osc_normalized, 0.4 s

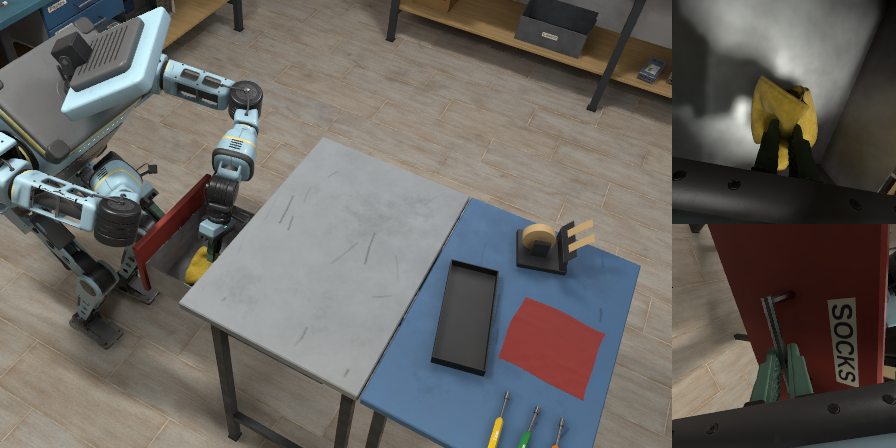R 362 -3 713, 77 0 -63, 63 0 77, 10. L 527 -8 677, 1 -37 -93, 2 -93 37, 11. Base. Camera 1273 -838 2061, -28 60 -75, 88 48 6

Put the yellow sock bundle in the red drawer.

[0.000, 0.000, 0.000, 0.000, 0.000, 0.000, 1.00, 0.001, 0.167, -0.134, -0.156, 0.007, 0.003, 0.88, 0.000, 0.000, 0.000]
